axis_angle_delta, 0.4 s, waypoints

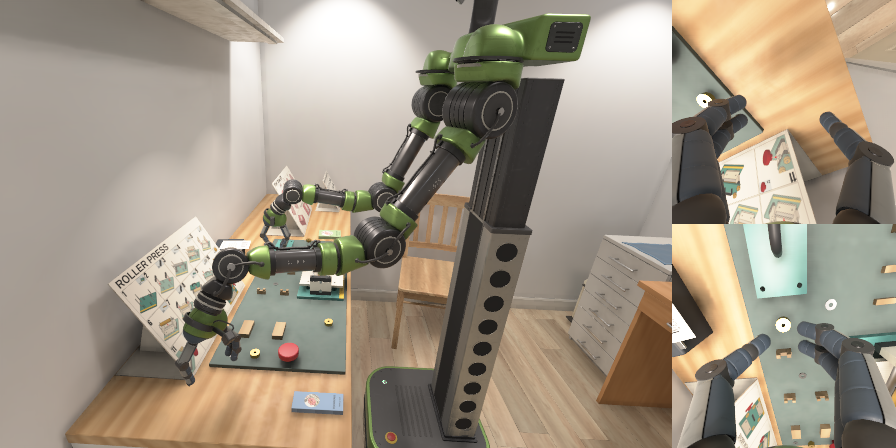R 643 -127 950, 0 -1 -100, -100 2 0, 30, tips 0 -24 145, 12 23 146, -12 23 146. L 657 484 944, 0 -1 -100, 61 79 -1, 81, tips 0 50 146, 12 -49 147, -12 -49 147. Base. Camera 378 1028 1510, 2 -93 -37, -100 -4 3

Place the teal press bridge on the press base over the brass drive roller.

right position: 0.0 -1.0 -0.1; rotation: 1.00 -0.03 -0.07 0.7; thumb: 0.0 0.0 0.0; index: 0.0 0.0 0.0; middle: 0.0 0.0 0.0
left position: -0.1 -1.0 0.5; rotation: 1.00 -0.01 -0.06 0.6; gripper: 8.1; thumb: 0.0 0.0 0.0; index: 0.0 0.0 0.0; middle: 0.0 0.0 0.0
base: -0.3 -8.9 -0.1
